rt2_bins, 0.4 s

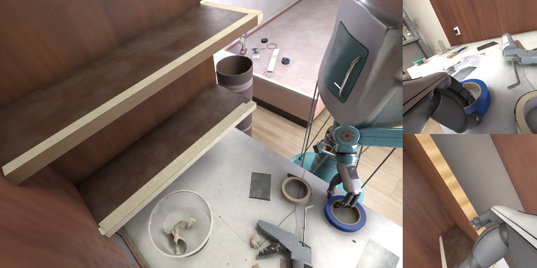R 440 -126 756, 10 95 -28, 100 -9 3, 96, tips 15 -12 123, 21 106 124, 4 106 125. L 183 336 19, 31 23 -92, 31 -94 -13, 15, tips 15 -31 124, 21 -63 125, 4 -59 126. Camera 502 651 777, 14 -65 -75, -99 -3 -16

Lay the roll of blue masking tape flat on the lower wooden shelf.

0 128 128 128 128 128 128 0 128 128 128 128 128 128 128 128 128 128 128 128 128 128 128 255 129 118 124 127 135 125 128 132 126
